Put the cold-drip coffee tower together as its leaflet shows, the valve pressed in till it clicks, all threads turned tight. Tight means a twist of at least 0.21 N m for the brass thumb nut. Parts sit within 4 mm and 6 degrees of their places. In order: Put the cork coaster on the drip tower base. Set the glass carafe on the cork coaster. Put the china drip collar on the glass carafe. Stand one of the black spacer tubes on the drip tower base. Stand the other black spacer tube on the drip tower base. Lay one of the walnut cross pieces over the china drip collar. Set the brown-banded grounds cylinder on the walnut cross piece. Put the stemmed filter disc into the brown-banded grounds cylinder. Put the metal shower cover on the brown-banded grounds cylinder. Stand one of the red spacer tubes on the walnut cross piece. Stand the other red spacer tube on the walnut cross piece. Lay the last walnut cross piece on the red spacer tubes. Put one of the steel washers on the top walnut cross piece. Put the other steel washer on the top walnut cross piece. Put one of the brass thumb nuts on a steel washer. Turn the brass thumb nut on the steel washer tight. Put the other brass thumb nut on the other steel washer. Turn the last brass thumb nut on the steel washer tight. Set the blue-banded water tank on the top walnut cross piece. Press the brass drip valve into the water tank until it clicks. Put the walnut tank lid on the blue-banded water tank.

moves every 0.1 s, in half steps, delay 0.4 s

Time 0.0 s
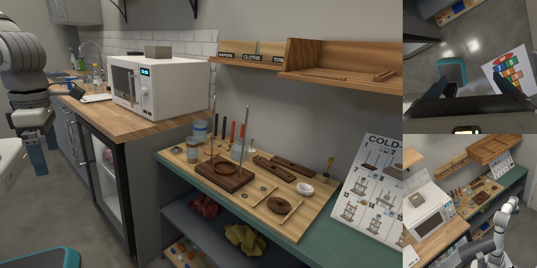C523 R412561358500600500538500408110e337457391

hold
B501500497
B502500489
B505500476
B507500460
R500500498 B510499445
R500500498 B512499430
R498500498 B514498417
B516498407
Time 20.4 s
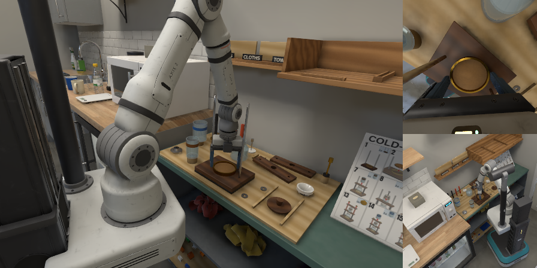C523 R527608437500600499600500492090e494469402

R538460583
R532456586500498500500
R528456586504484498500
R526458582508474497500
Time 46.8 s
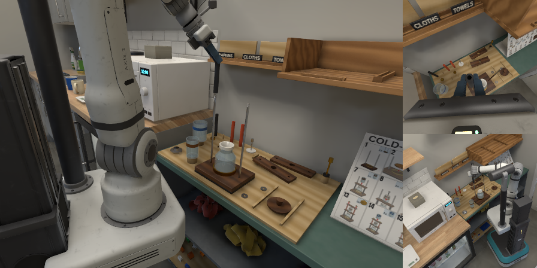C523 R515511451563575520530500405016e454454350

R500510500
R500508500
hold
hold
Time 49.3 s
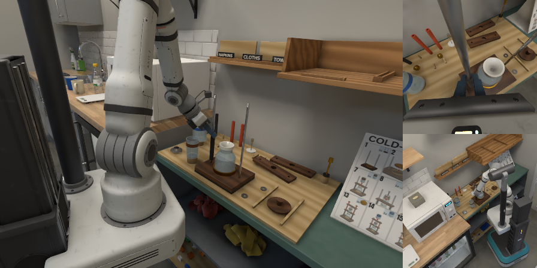C523 R514584450562576519530499404016e466459394

R500500500
hold
hold
hold
R500500500500500500513
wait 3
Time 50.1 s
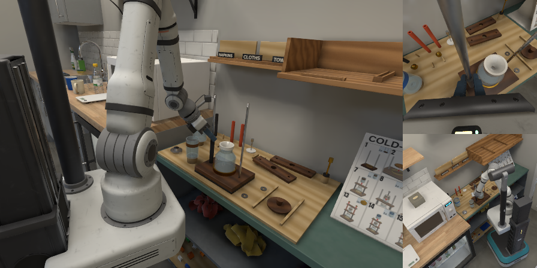C523 R514587450562576519529499404016e466460397

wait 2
R480476500
R461456503
R452450534
R457464571500498500503
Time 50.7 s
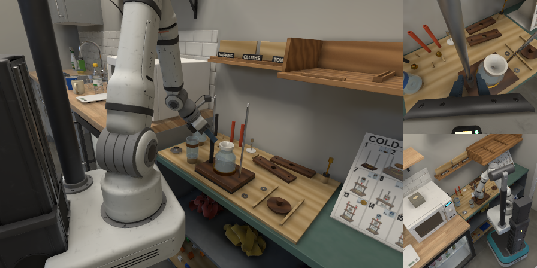C523 R514587450562576519529499404029e466460397

R475484606500494500500
R490498616500488500505
R508506618500482500500
R520508619500478500500
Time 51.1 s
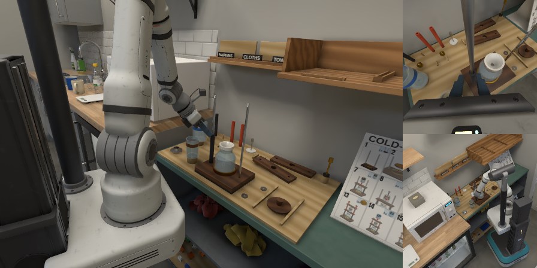C523 R508580452563576519530500404029e462457391

R528506618502476500500
R530502618502476500500
R530500616502476500500
R530502616502474498500
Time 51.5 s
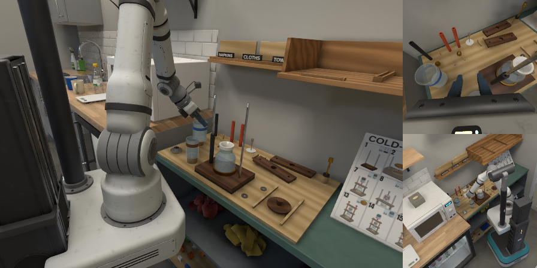C523 R505578474561576523536499407034e462461402

R530504616502476498500
R528506616502478498500
R527510612502482500500
R528514602502488500500
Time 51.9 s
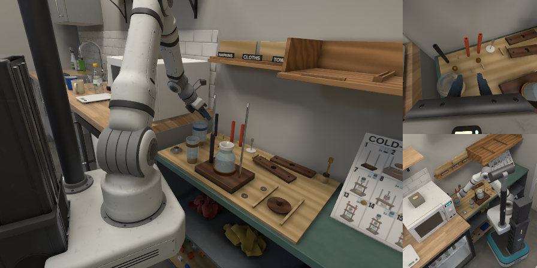C523 R510579501556576534552500415034e467470417

R526522582502494500500
R525524559
R516518530
R509506511
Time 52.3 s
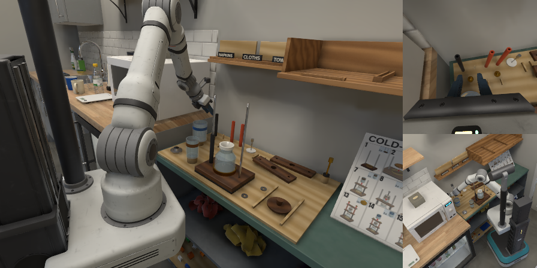C523 R515581521551575541563500422034e470477426

hold
hold
hold
hold
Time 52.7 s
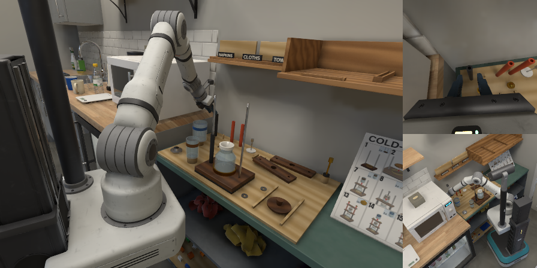C523 R519585534550575543564500424034e473486435

hold
R509512507
R518524514500498498500
R524536519
R524534519
R520528517
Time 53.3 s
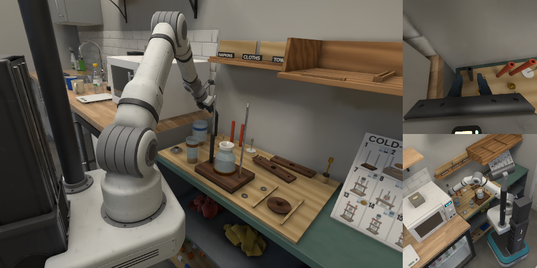C523 R519585534550575543565501424034e473486435

R517520512
R507512505
hold
R500498500
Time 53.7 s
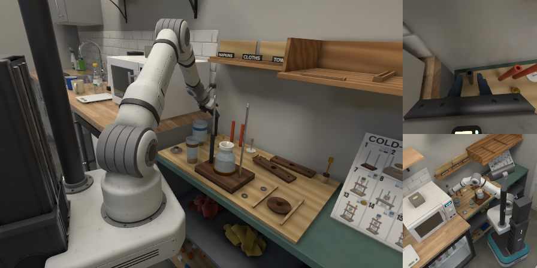C523 R523591537550575543565500424034e476491439

hold
R500498500500500500466
R500500500
hold
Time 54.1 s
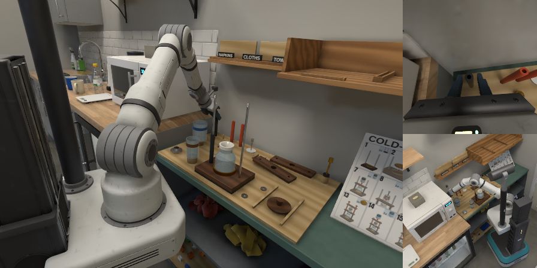C523 R525594539550575544565500424034e477494441

hold
hold
hold
hold
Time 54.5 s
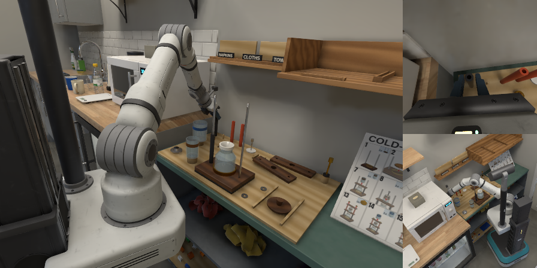C523 R525594539550575544565500424021e477494441

hold
R500478500
R500454498
R501426490
R501416476
R504412452
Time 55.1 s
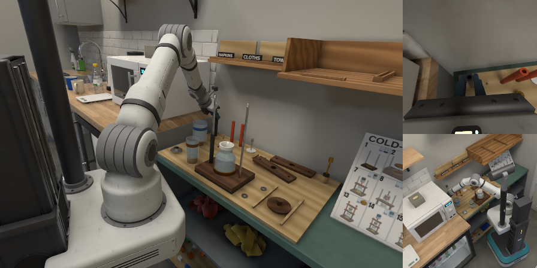C523 R525593539550575544565500424017e477494441

R504414434
R506422420
R506426416
R507430412500504500500
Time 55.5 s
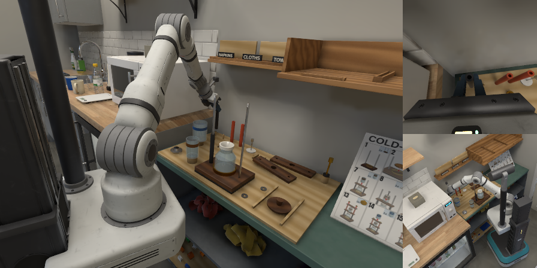C523 R526580536550574544565500424017e476487435

R507430412500506500500
R509430410500514500500
R511430409498520500500
R511432409498524500500
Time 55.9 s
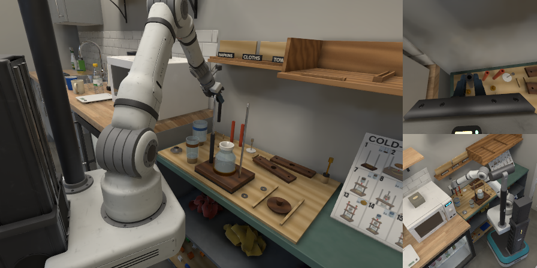C523 R527564521550574544565501424017e474473420

R511432409498526500500
R511432409500528500500
R513432407500530500500
R514432405500532500500
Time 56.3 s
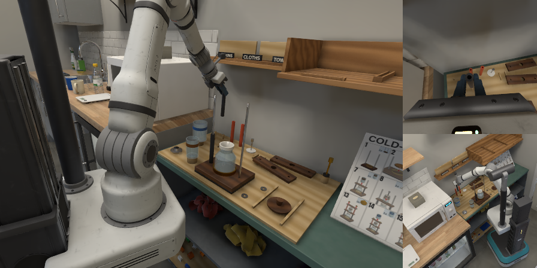C523 R529550503555574539558500418017e471463404

R514432405498532500500
R511434407498532500500
R512434405500532500500
R514434403500532500500
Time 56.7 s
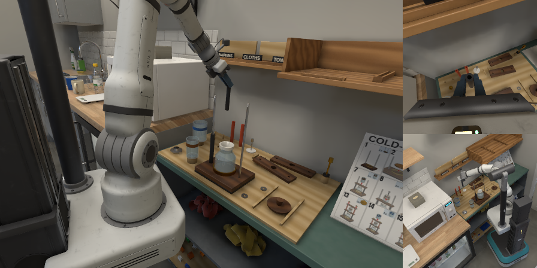C523 R532535482562574526539501408017e466456385

R514436401500530500500
R514440401498530500500
R512444399498530500500
R513450397498530500500
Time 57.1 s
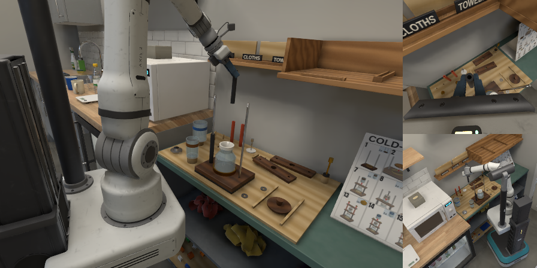C523 R535523466565574515521501402017e463454376

R511460395500528500500
R510476399500524498500
R509492410498520498500
R508510436498514500500
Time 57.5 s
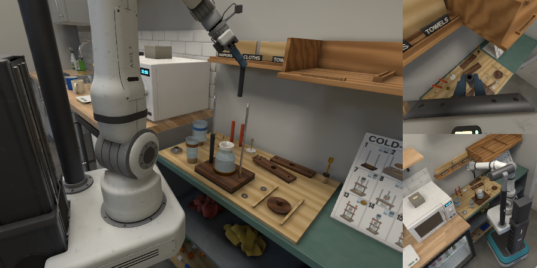C523 R538511446567574501501500400017e458453364

R505522462
R502518482500504500500
hold
R500500500
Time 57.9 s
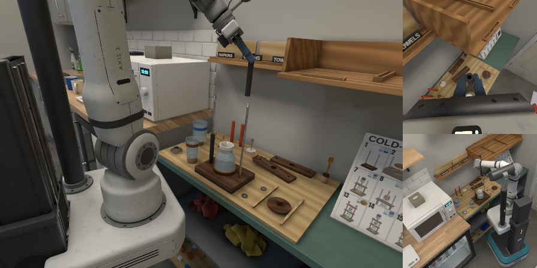C523 R540508427567574491486500401017e452453354

hold
hold
hold
hold
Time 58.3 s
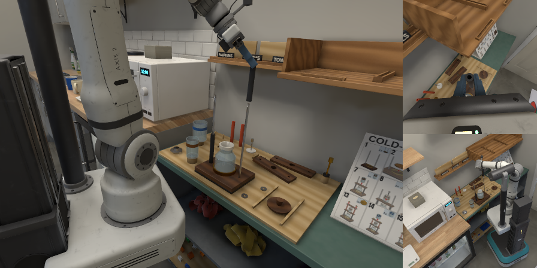C523 R540510423566574489484500401017e451454352

R500502500
R500506500
R500510500500498500500
R500510500
R500510500
R500510500
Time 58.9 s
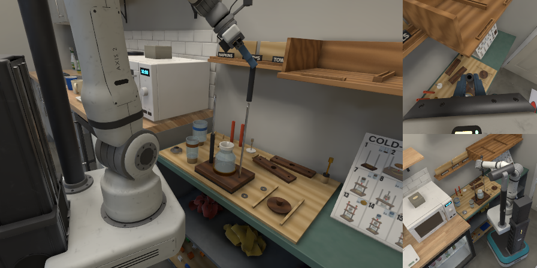C523 R540511423566574489484500401017e451454352

R500508500
hold
hold
hold
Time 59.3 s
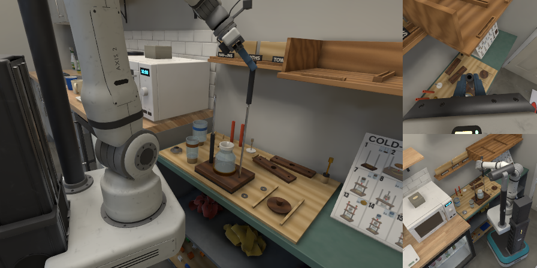C523 R540513423566574490485500401017e451454352

R500520500
R500544500
R500572500
R500590500
R498604500
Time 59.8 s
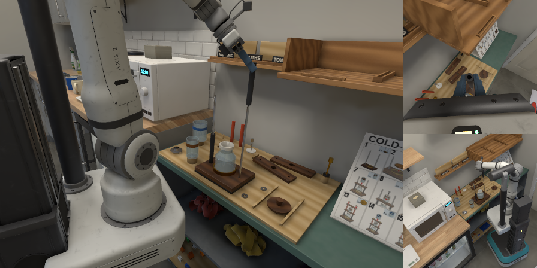C523 R540514423566574490485500401017e451454353

R500612500
R500614500
R498614500
R498614500
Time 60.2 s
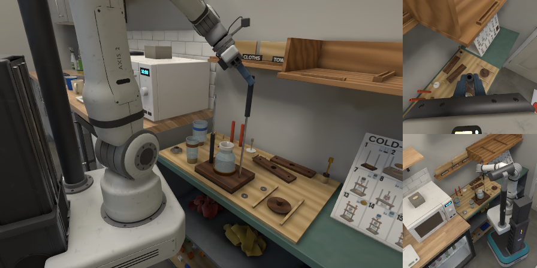C523 R540526423567574489485500401017e453453355

R498614500
R500612500
R500610500500502500500
R500598500
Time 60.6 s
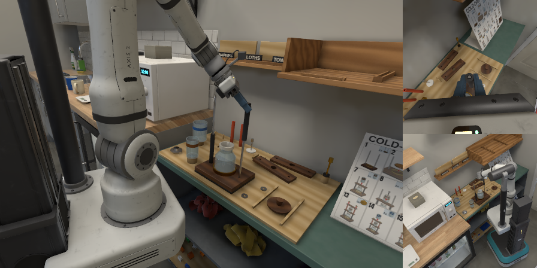C523 R540549423566574489484500401017e459453365

R498584500
R498562500
R498544500
R498522500500500502500
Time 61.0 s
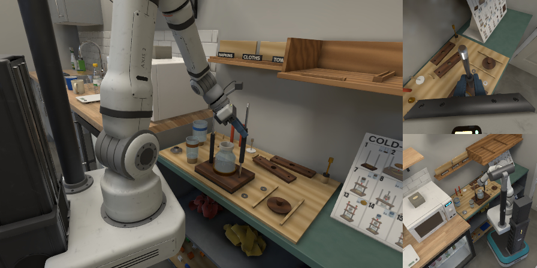C523 R540572423566574489484500401017e469455381

R498508500
hold
hold
R500500500500500500500
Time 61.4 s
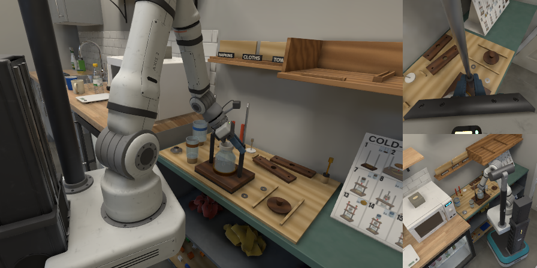C523 R540586423566574488483499401017e477460393

hold
hold
hold
R500500500500500500512
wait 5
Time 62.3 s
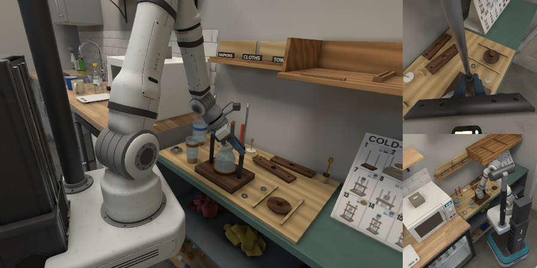C523 R540587423566574488483499401017e477460394

R484476502
R467450504500500500509
R461420505502504504500
R471404505503508510516
R486396512504516519500
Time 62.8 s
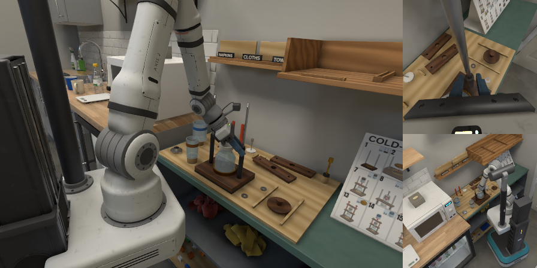C523 R540587423566574488483499401029e477460394

R495400524507522527509
R508426551509526529500
R523460577509526527508
R533508591509528523500
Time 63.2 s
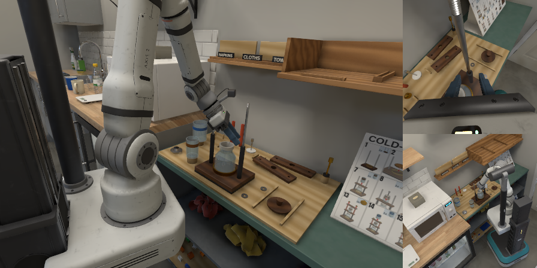C523 R533570424562577487480500402045e465454376

R540542589510528519500
R543564580508528515500
R543572574507528511500
R546580568505530507500
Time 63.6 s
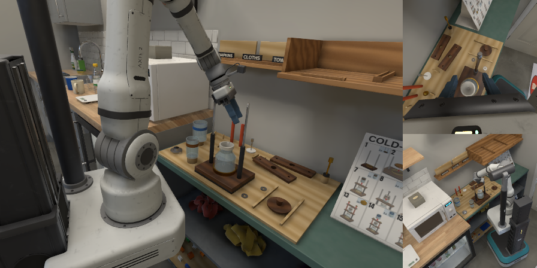C523 R534558433547587483466500406062e466454377

R547582562502530502500
R550584556500528498500
R552586553497526494500
R555588545493524491500
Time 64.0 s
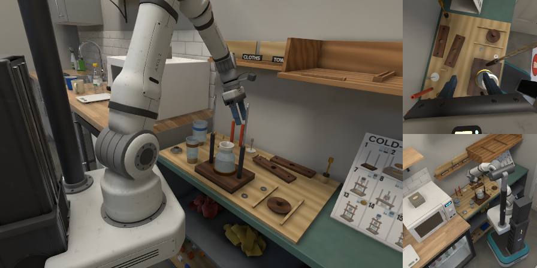C523 R543570452531593479446499416062e484465402

R556590537491524489500
R555588527490522487500
R552582518488518486500
R544570505489512491500
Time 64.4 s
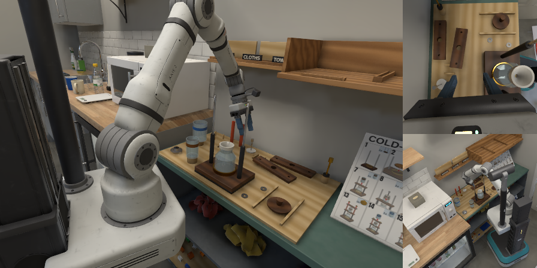C523 R552585462527592473432499427062e493476415

R533556496493508493500
R517530492497504496500
hold
R500500500
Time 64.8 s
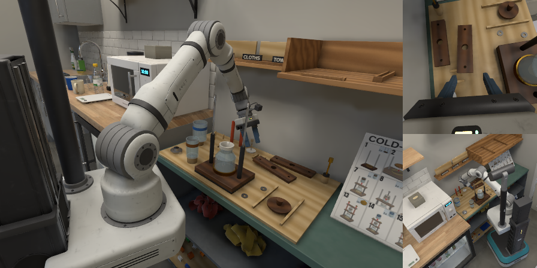C523 R562602468529588462421500438062e503494429

hold
hold
hold
hold
